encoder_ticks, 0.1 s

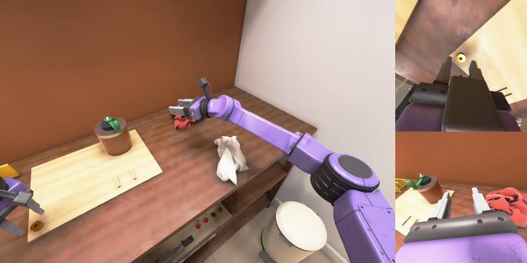R joints 88 16 94 64 120 26 -48, 700 103 172, 46 85 -26, 88 -47 0, 50. L joints 138 117 62 129 -32 -153 154, 309 463 58, 0 0 -100, 96 -27 0, 44. Torso joints 606. Base. Camera 135 3 531, 76 3 -65, 3 -100 0
3054,2234,3114,2772,3417,2344,1505,50,3616,3383,2751,3513,1685,307,3800,44,606,0,0,2048

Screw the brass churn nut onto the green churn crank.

3054,2234,3114,2771,3417,2344,1505,50,3617,3417,2705,3520,1580,374,3725,44,606,0,0,2048
